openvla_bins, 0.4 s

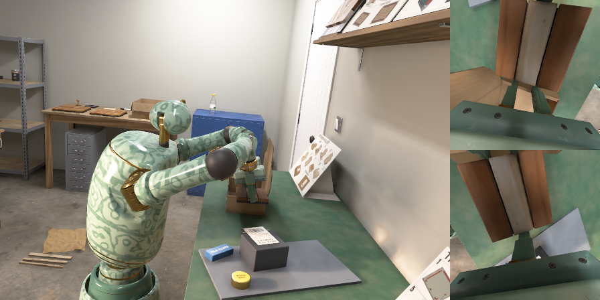R 103 181 1331, 15 95 26, 99 -14 -5, 0. L 102 154 1468, 15 97 20, -99 14 6, 28. Base. Camera 632, 10 -96 -24

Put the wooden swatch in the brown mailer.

128 128 128 128 128 128 0 128 128 128 128 128 128 65 128 136 128
